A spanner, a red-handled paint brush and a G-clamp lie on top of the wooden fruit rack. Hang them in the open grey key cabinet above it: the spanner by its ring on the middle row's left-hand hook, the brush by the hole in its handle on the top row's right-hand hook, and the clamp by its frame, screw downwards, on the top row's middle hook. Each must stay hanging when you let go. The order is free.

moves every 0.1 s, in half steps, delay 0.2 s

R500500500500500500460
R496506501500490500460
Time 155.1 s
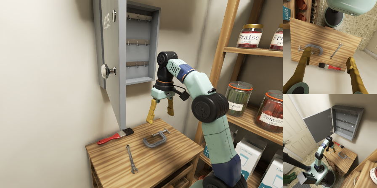C522 R524569367500600500418500442100e550535331

R489516506502474499460
R482524510500460497500
R476530512500450497500
R475534513502442499460
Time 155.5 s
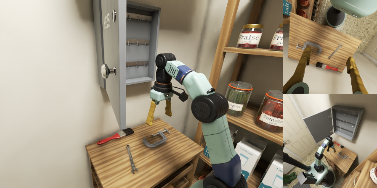C522 R523572368501600500427501432096e549535331

R472538513503438497466
R472538513503436497500
R473540512503436497500
R473540512502436499500
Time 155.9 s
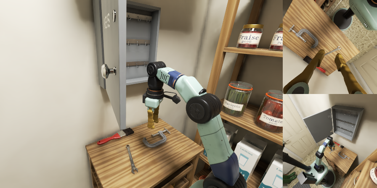C522 R517579371503600502463503407027e546537332

R472538513502436499500
R472538513503436497500
R473540512503436497500
R474540509503436497500
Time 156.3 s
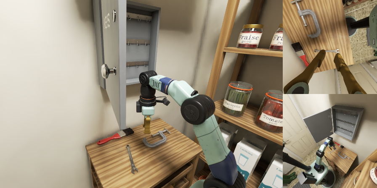C522 R512587373504600504505504400027e543539334

R474540509503436497500
R474540509503436497500
R475540510503436497500
R475540510503436497500
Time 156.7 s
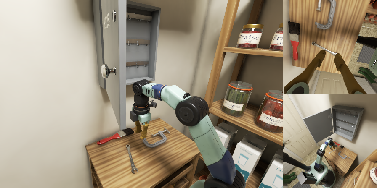C522 R505597375504600508556505417027e540541335

R475540508503436497500
R477540506503436497500
R478540508504434499500
R479542507503436497500
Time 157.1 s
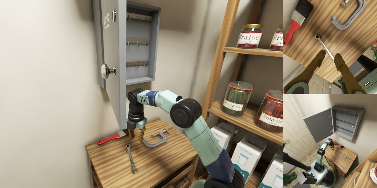C522 R500605377502599511585504448027e537543336

R481540505503438497500
R485538504503442497500
R490534503502448499500
R494528502502456499500
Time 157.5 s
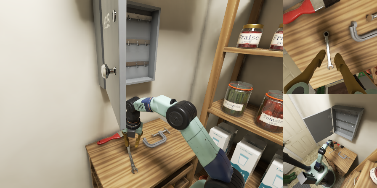C522 R496615378499599513600502494027e534546338

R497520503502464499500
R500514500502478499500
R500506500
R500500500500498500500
